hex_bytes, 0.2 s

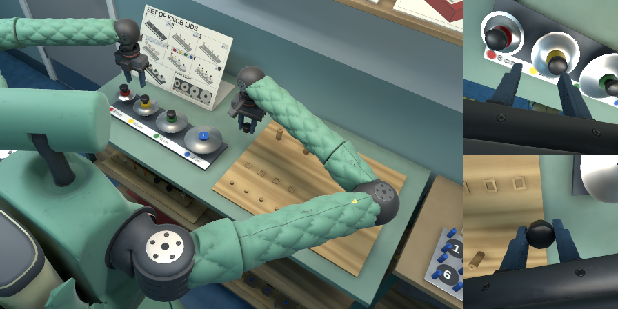R 91 980 929, 1 100 0, -90 1 44, 33. L -317 958 1129, 0 100 0, 91 0 -41, 49. Base. Camera 1124, 3 77 64, 100 -4 0

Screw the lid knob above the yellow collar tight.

896A358027F78194A8B7E7E686981180E7F73B38E0800800800
